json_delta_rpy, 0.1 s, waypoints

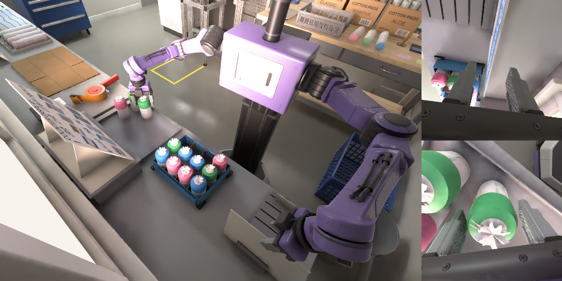R 348 -475 93, 0 0 -100, -66 75 0, 75. L 610 328 271, -2 -33 -95, 100 -6 0, 45. Base. Camera 829 268 808, -53 -35 -77, -59 81 5

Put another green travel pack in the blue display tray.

{"right": {"rotation": {"roll": -0.4, "pitch": 0.1, "yaw": -0.1}, "grip": 0.54}, "left": {"position": {"x": 0.3, "y": 0.3, "z": 0.2}, "rotation": {"roll": -0.2, "pitch": -0.1, "yaw": 0.2}}, "base": {"forward": 0.0, "left": 0.1, "turn_left": 0.0}}
